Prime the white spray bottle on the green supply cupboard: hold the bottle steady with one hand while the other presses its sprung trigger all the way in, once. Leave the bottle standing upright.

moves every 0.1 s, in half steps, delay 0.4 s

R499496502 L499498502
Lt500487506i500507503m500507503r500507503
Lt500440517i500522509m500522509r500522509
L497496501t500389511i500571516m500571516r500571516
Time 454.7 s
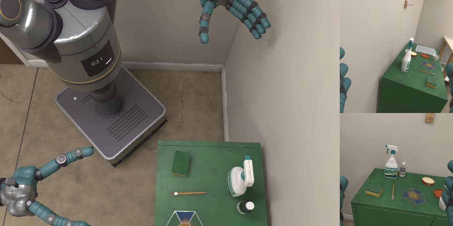C569 R431732276600508505506489401202t500381732i537616735m500616735r463616735e324622307 L558726417527510404405485472202t500620732i537383734m500383734r463383734e527607513

Lt500354483i500586512m500586512r500586512
R497498501 Lt500372462i500578502m500578502r500578502
Li500541498m500541498r500541498
Li500511499m500508500r500511499
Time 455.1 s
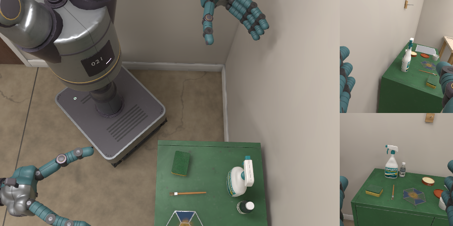C569 R431732276600508505506490401202t500381732i537616735m500616735r463616735e324622307 L558726417527510404405485472161t500587744i537398741m500398741r463398741e527607513

Lt500475483i500501499m500519497r500501499
Lt500487489i500507487m500539484r500507487
Lt500513500i500508458m500542458r500508458
Lt500528501i500500436m500530431r500500436
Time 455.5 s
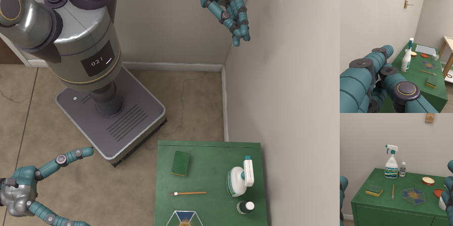C569 R431733276600508505506490401202t500381732i537616735m500616735r463616735e324622307 L558726417527510404405485472000t500473732i537483749m500453752r463483749e527607513

R499496504 Lt500532502i500489443m500525433r500489443
Li500488473m500531442r500488473
Lt500515503i500491495m500511472r500491495
Lt500507500i500496496m500499494r500496496
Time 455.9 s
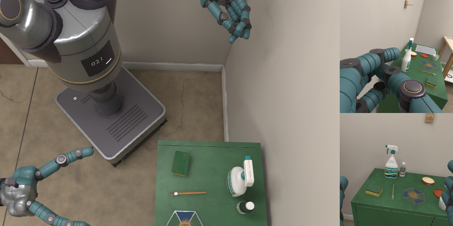C569 R431733276600508505506490401202t500381732i537616735m500616735r463616735e324622307 L558726417527510404405485472000t500469725i537497719m500454738r463497719e527607513

Lt500502500m500499498
R506498502t500506500i500494500m500494500r500494500 L499498497501502498500t500500501i500499496m500501498r500499496
R516502504499500502500t500511500i500489500m500489500r500489500 L499500491502502494500t500500502
R535508509500502504500t500511500i500489500m500489500r500489500 L503506475504506489500m500501499
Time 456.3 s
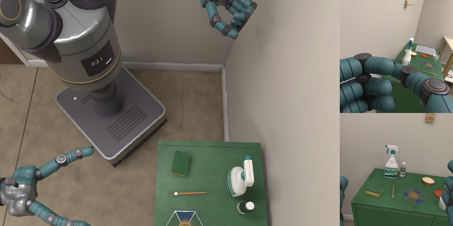C569 R431732276600508505506489401202t500381732i537616735m500616735r463616735e324622307 L558726417527510404405485472000t500499729i537484678m500480676r463484678e527607513

R557512513502504507500t500509499i500489499m500489499r500489499 L505510459509510482500t500500501m500501499
R579518517503506510500t500507499i500489499m500489499r500489499 L509516443512514475500m500501499
R595520521502506511500t500506500i500489500m500489500r500489500 L511518433513516471500
R600522523503506514500t500507500i500488500m500488500r500488500 L510520429516516470500t500499501m500501500
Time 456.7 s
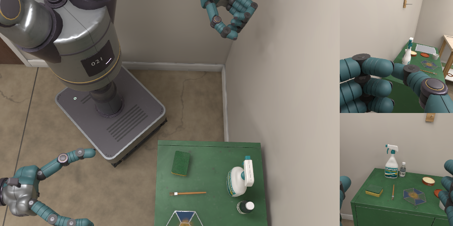C569 R433733276600508505506489401190t500389733i537607735m500607735r463607735e325622307 L558726416526510404405488473000t500501731i537482673m500480674r463482673e528607513

R601520526503506514500t500508500i500487500m500487500r500487500 L510518429517516468500m500502500
R599520527503506514500t500508500i500488500m500488500r500488500 L508516428517516466500
R598520525503506514500t500509499i500488500m500488500r500488500 L508518428517516468500t500499500
R600520523502506516500t500509499i500494500m500494500r500494500 L508518428518516469500
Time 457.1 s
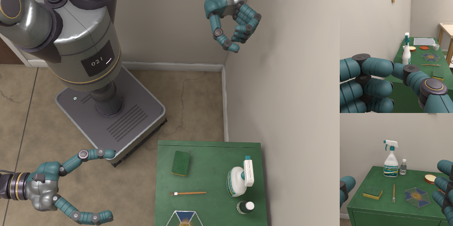C569 R450738279599514502503492400167t500398732i537593734m500593734r463593734e331622304 L560730403518513402402507483000t500501731i537482673m500481674r463482673e531609508

R600520523501506515500t500510500i500495500m500495500r500495500 L510518429518514469500
R600522525501506515500t500511500i500497500m500497500r500497500 L510516429517514466500
R600522523503506514500t500507500i500499500m500499500r500499500 L508518428517514466500
R601522522503506514500t500507500i500494500m500494500r500494500 L506518427517516468500
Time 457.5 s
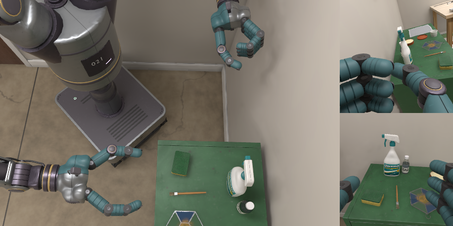C569 R471743283598522499500495400141t500408732i537578734m500578734r463578734e341623302 L561735388509519402405531497000t500500732i537482673m500482673r463482673e535611499

R601524522503508514500t500501500i500499500m500499500r500499500 L507518426518516469500
R600526519501508515500t500502500i500499500m500499500r500499500 L507516426518516469500
R599526516501508515500t500503500i500502500m500502500r500502500 L505514425517514466500
R598526514501506513500 L503514426517514466500
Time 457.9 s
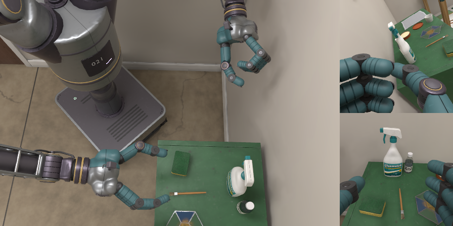C569 R493749287595531496497497400128t500419732i537575734m500575734r463575734e354624299 L563740373503528404416553513000t500500732i537482673m500483673r463482673e537611489

R598530514503506514500e602514507 L503516426517514466500
R597534509501508513500e605518510 L505516427517514468500
R599536506501508515500t500501500 L503514426517516468500
R587534503501508513500 L502510434516514470500
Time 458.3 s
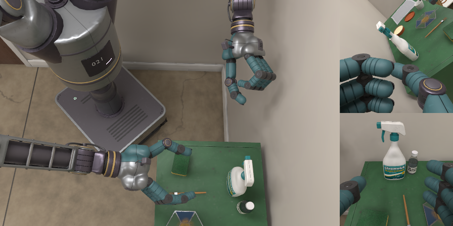C569 R514755290592539493493498400124t500421732i537573734m500573734r463573734e371626297 L565744357499538407433568529000t500500732i537482673m500483673r463482673e538611479

R571528499500506511500 L498508444512510475500
R546520498499506508500 L495506462509506482500
R527512497 L496502477507504488500
R511504498499504504500 L499498491
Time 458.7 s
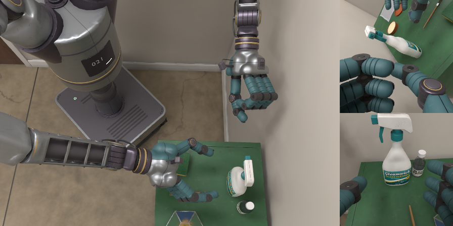C569 R534763292588547491490500400123t500423732i537574734m500574734r463574734e391630299 L566749341497547412454578543000t500500732i537482673m500483673r463482673e538611467

R503500499499502502500 L499496497501500496500
L497496501
hold
hold
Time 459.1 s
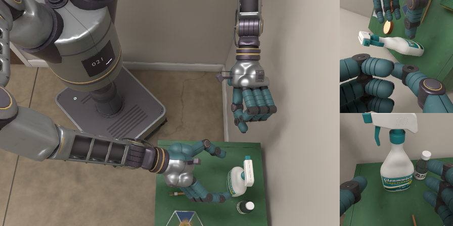C569 R544768292585551489488500401123t500423732i537574734m500574734r463574734e404632302 L566751334498553415466580550000t500500732i537482673m500483673r463482673e537610460

hold
hold
R496492500 L495494502
hold
hold
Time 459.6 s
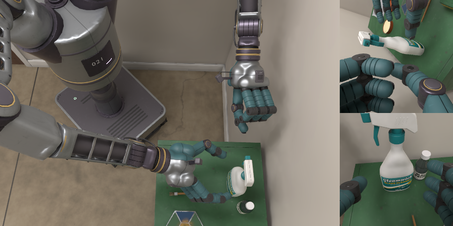C569 R544768291585551489487500401123t500423732i537574734m500574734r463574734e405632303 L566751334499553415466580550000t500500732i537482673m500483673r463482673e536610460

hold
hold
R506502500 L497496497
R517508500e511528494 L496496494499500497500
R532518500 L497496486500502494500
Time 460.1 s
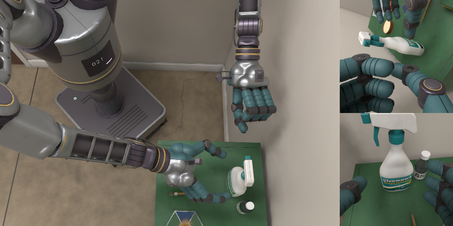C569 R544768291585551489487500401123t500423732i537574734m500574734r463574734e405631303 L566750334499553415466580550000t500500732i537482673m500483673r463482673e536610460

R543526495500498500500 L496498481501504492500
R549528495 L496498477499506491500
R547530494 L495500479499506491500
R544524498 L495498479500504489500
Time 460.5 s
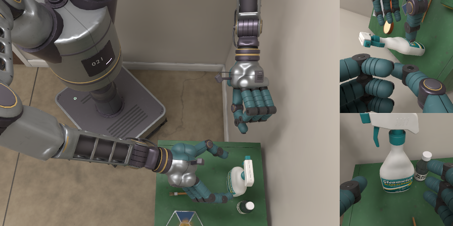C569 R546769291585552489487500401123t500423732i537574734m500574734r463574734e406633302 L566750333499553415467580550000t500500732i537482673m500483673r463482673e536610459

R537520497 L495496479500504489500
R525512497 L495496479499504491500
R513508499t500503500i500497500m500497500r500497500 L497496480501506492500
R504500500t500508500i500491500m500491500r500491500 L497496480502504490500
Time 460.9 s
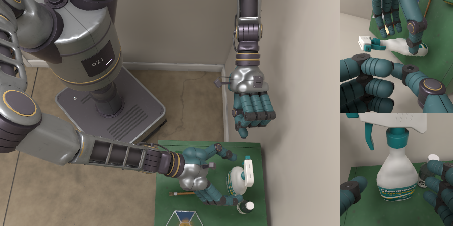C569 R557776290585552491489500401123t500423732i537574734m500574734r463574734e412642302 L566751328499553415474582551000t500500732i537482673m500483673r463482673e537611457

Rt500512500i500488500m500488500r500488500 L495496479500504489500
R497494501500500500500t500512500i500488500m500488500r500488500 L493498478499504491500
Rt500511500i500488500m500488500r500488500 L498496478499504491500
Rt500511500i500488500m500501500r500488500 L498496478499504491500
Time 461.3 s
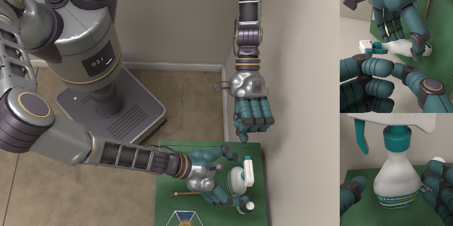C569 R562780289585552490489500401120t500424732i537572734m500572734r463572734e417647303 L566751324499553415482583552000t500500732i537482673m500483673r463482673e537612454

Rt500499500i500488500r500488500 L497496480500506489500
Ri500488500r500501500 L497498480502506490500
Ri500488500 L497496480501504492500
Ri500488500r500502500 L496496481500502494500
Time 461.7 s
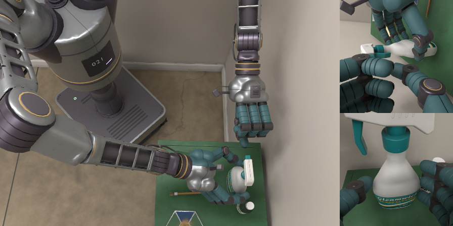C569 R562779289585552490489500401097t500436732i537557734m500561735r463557734e418647303 L565751319500553415489584552000t500500732i537482673m500483673r463482673e536613451

Ri500488500 L499496487498502493500
Rt500509499i500498499m500496500r500495499 L498496493
Rt500519498i500495498m500491500r500490499 L497496497500502496500
Rt500528496i500492497m500487499r500487498 L496496499
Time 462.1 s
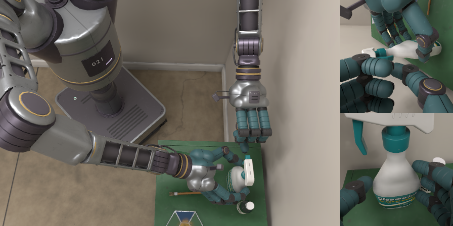C569 R562779289585552490489500401101t500435732i537543735m500565734r463556735e418647303 L565751315500553415496585553000t500500732i537482673m500483673r463482673e536614448

Rt500524496i500488497
Rt500526495i500485496m500486498r500487498
Ri500484496
hold
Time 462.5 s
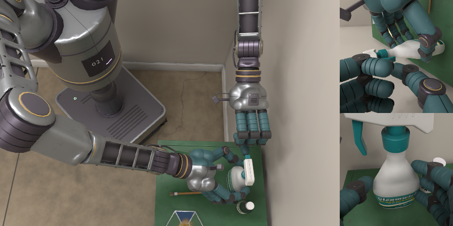C569 R562779290585552490489500401095t500438732i537542735m500562735r463552734e418647303 L565751313501553415500585553000t500500732i537482673m500483673r463482673e536614447

R497498501
L496496494500498500500
R497502501e497522492 L495496485500494500500
R497504501e497524492 L494496476502494501500
R496506500e500518496 L493496474
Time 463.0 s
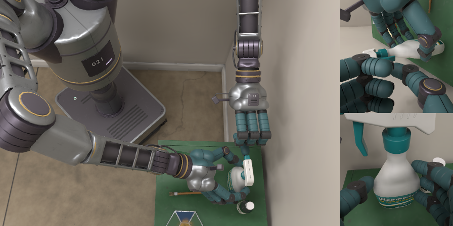C569 R562779289585552490489500401094t500439732i537542735m500562735r463551734e418647303 L565751313501553415500585553000t500500732i537482673m500483673r463482673e536614446

R495508502 L495494474
R496508505498500499500 L498496478
R495508507496500500500 L500496478
R495508509 L499494476
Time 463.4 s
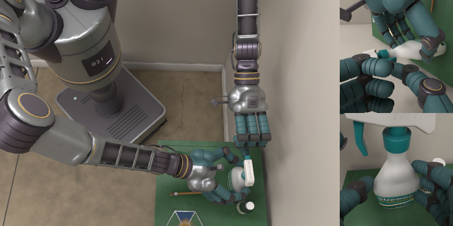C569 R562779289585552490489500401094t500439732i537542735m500562735r463551734e417648302 L565751310503553415498585553000t500500732i537482673m500483673r463482673e536614444

R494508510496500500500 L499494474
R494508510494500500500 L497494475e507518488
L497494475
R495508513493498502500 L499492476t500496499
